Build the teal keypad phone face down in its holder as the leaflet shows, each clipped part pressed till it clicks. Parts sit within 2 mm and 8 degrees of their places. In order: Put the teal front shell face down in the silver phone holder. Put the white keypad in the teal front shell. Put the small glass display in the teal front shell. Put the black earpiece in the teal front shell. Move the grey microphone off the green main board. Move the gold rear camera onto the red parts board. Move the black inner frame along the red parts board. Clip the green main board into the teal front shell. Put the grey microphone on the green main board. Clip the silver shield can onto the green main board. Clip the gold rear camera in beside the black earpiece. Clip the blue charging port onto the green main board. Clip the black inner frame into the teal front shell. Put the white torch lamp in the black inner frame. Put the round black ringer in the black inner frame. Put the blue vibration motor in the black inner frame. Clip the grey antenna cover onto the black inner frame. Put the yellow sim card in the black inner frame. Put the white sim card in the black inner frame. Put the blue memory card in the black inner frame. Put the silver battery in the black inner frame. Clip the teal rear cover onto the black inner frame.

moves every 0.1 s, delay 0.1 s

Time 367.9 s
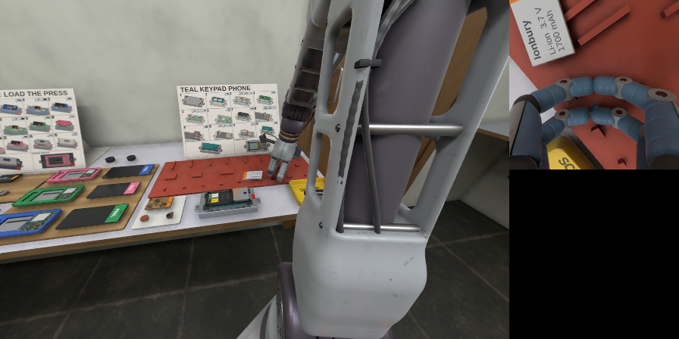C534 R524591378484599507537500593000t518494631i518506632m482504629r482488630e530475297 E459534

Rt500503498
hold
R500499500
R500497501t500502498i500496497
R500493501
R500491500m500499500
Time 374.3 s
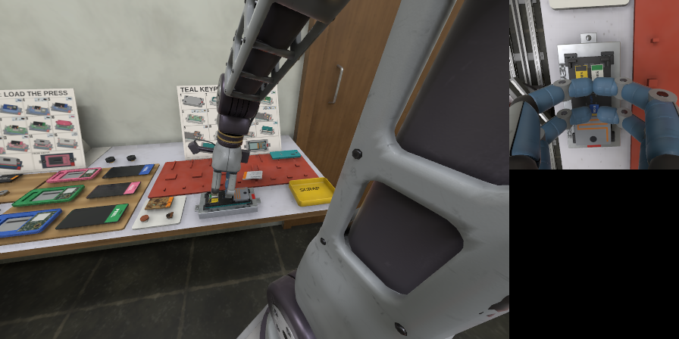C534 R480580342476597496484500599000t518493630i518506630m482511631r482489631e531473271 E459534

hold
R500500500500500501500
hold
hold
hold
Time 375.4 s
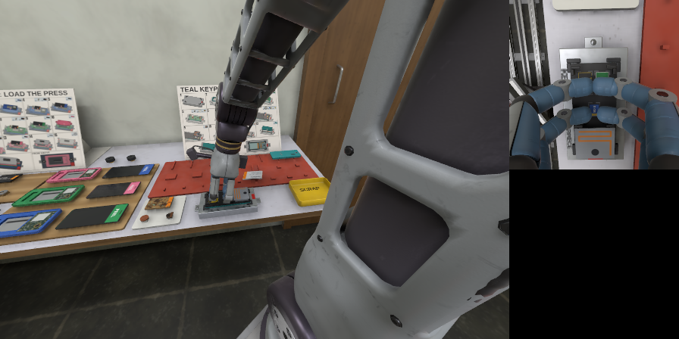C534 R479584341475597495482500598000t518493630i518506630m482511631r482489631e530473273 E459534

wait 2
Rt500500499i500499499m500496498r500504498
Rt500497500i500504500m500500499r500501499
Rt500494500i500507500m500502499r500498499
Rt500495501i500507501m500503500
Rm500503500r500497500
Rm500502500
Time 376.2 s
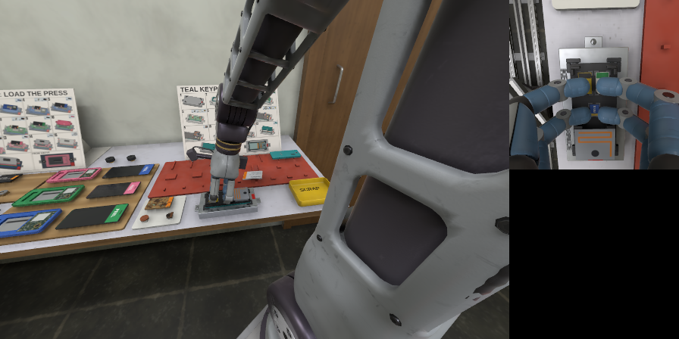C534 R479584341476597495482500598008t518488630i518512630m482512630r482488630e530473273 E459534

Rr500499500
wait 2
R502494503500501499500t500497500i500502500m500502500r500498500
R505489508501502497500t500494500i500506500m500506500r500494500
R514489521502505493500t500491500i500509500m500509500r500491500
R524493536503508489500t500490500i500511500m500511500r500489500
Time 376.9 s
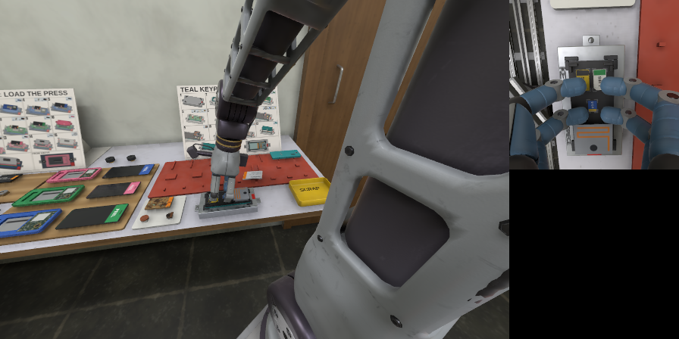C534 R480582343477597496483500599016t518484631i518515631m482516631r482484631e530473273 E459534

R533497549504512483500t500490500i500511500m500510500r500490500
R538500555504514479500i500507500m500507500r500493500
R536505554504514480500
R531510547503512483500
R521515532502508488500
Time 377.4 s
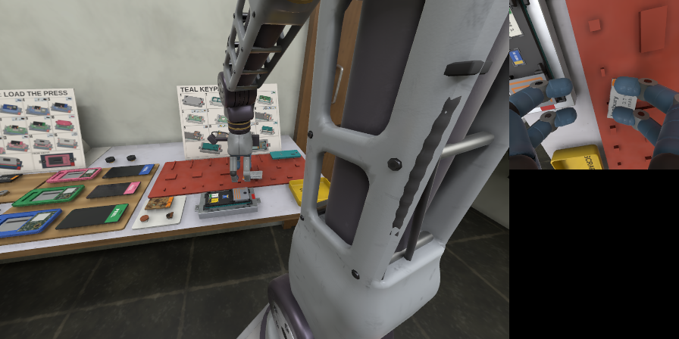C534 R496581366504600503502497600041t518471631i518528631m482528631r482472631e524474287 E459534

R511517517501504492500
R504512506
hold
hold
R500500500
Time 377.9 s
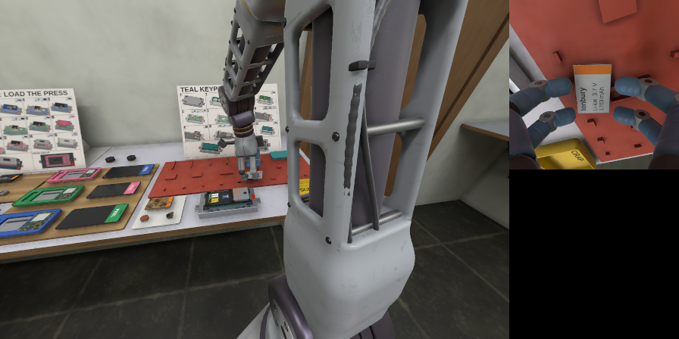C534 R502586375516599504510494599042t518471631i518529631m482529631r482471631e520476297 E459534

hold
R500502500
R500504500500501500500
R500506500
R501506500499500500500
R501506500
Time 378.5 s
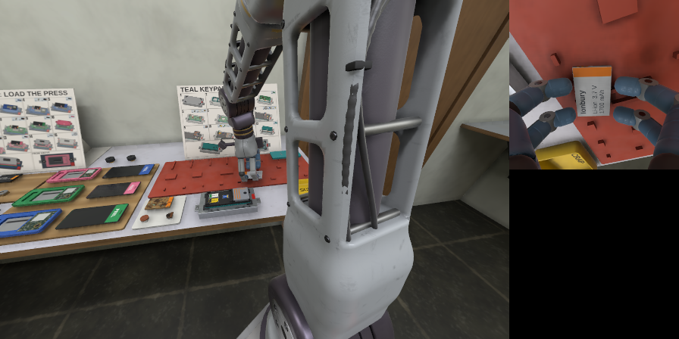C534 R502588375516599504510494599042t518471631i518529631m482529631r482471631e520476298 E459534

R500506500
hold
hold
hold
Rt500507500i500496500m500496500r500504500
Ri500495500m500495500r500505500
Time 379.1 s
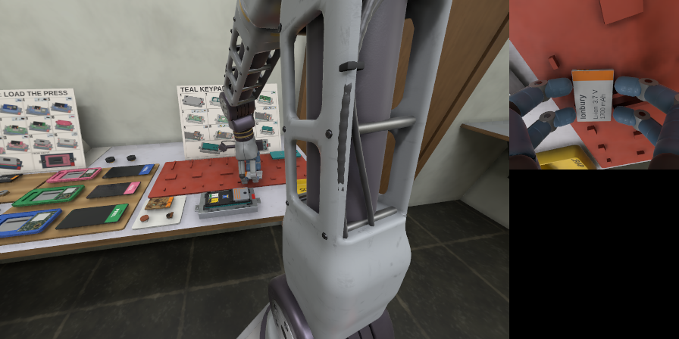C534 R502590375516599503510495599041t518471631i518529631m482529631r482471631e520476299 E459534

Ri500495500m500495500r500505500
Rt500501499i500497499m500498499r500502499
Rt500503498i500494498m500495498r500504498
hold
Rt500503498i500494497m500495498r500505498
Rt500504498i500493497m500494498r500506498
Rt500505497m500493497r500507497
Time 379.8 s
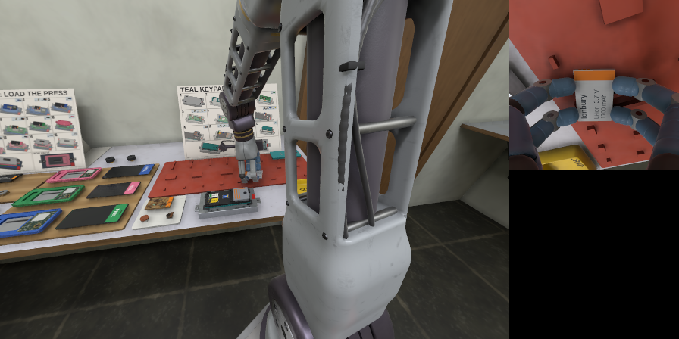C534 R502590375516599503510495599035t518475631i518526631m482526631r482475630e520476299 E459534

Ri500491497
Rt500506497i500490496m500492496r500508496
Rm500491496r500509496
R500498500t500507497i500489496m500490496r500510496
R500496500i500488495m500489495r500511495
R500493500t500508496i500487494m500488495r500512495
R500491500
R500493500t500509496i500485494m500486494r500514494
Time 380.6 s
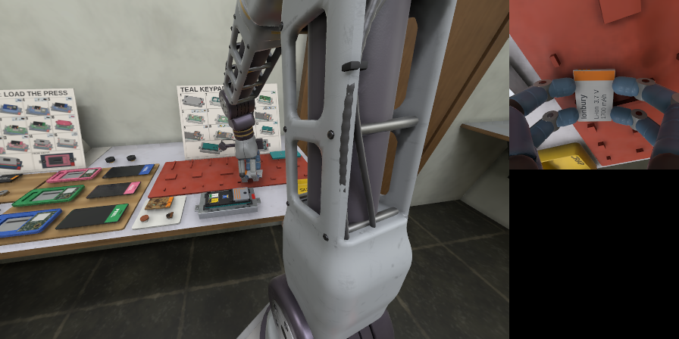C534 R502588375516599503510495599035t518475631i518526631m482526630r482475630e520476298 E459534

hold
hold
R500492500500499500500
R499485499500495501500
R496482493500480501500
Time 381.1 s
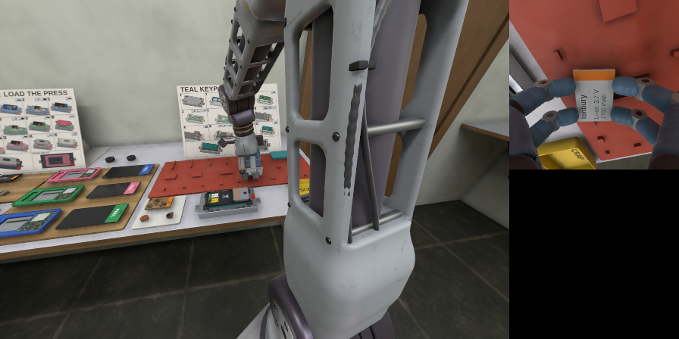C534 R502585375516599503509495599035t518475631i518526631m482526630r482475630e521476297 E459534

R492486487499465502500
R489491483499456502500
R489495484499455502500
R489496484498455501500
R490497485498454501500
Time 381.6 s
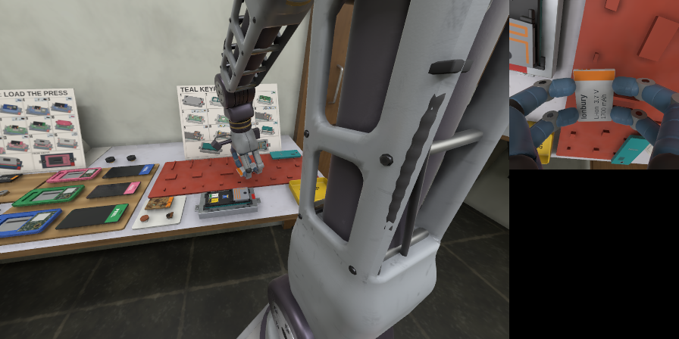C534 R498579368509599510448496585035t518475631i518526631m482526630r482475630e524474286 E459534

R490498485498454501500
R490499485497455501500
R490499486497455501500
R491500486497454500500
R491500486498454500500
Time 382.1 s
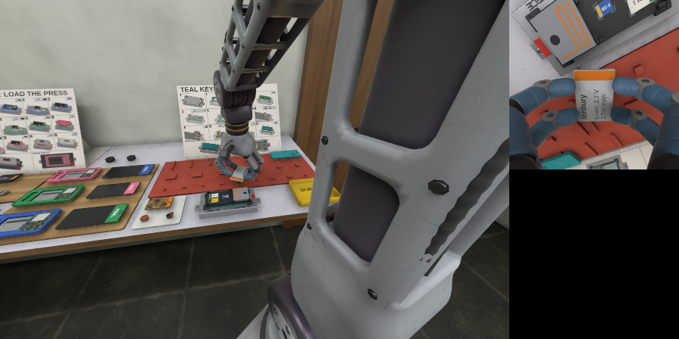C534 R493579361499600509403497522035t518475631i518526631m482526630r482475630e527473279 E459534

R490500487498454500500
R490500487498455499500
R490500486498455499500
R490500485498454499500
R490500485498454498500
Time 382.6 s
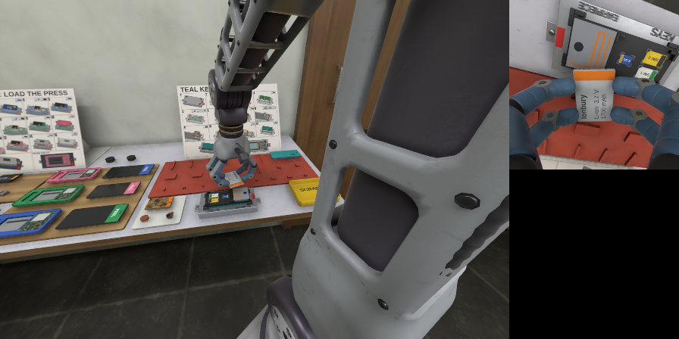C534 R488579354495600503416498446035t518475631i518526631m482526630r482475630e528473277 E459534

R490500485499455498500
R490500485499455498500
R489501484499455498500
R488503484500455498500
R490506485500460499500
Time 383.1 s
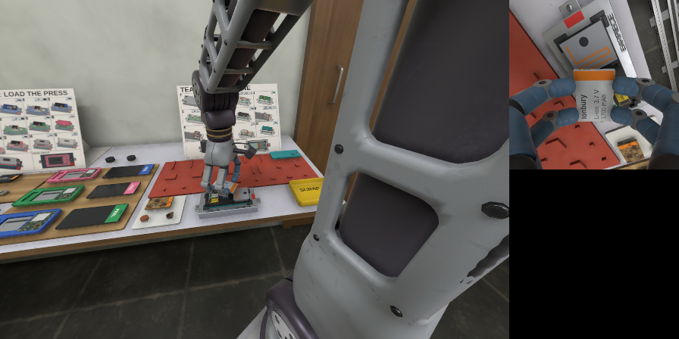C534 R482579345498600499480499402035t518475631i518526631m482526630r482475630e528473276 E459534

R492509488500467499500
R495507493500480499500
hold
R500500500
hold
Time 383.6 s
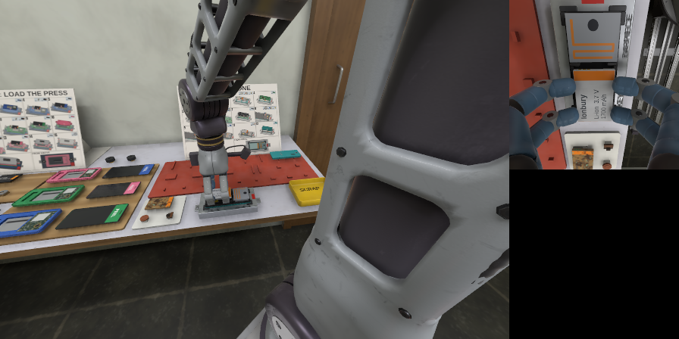C534 R480582341500600499519499402035t518475631i518526631m482526630r482475630e528473276 E459534

hold
R500501500
R500503500
R500506500
R500506501
R500505500
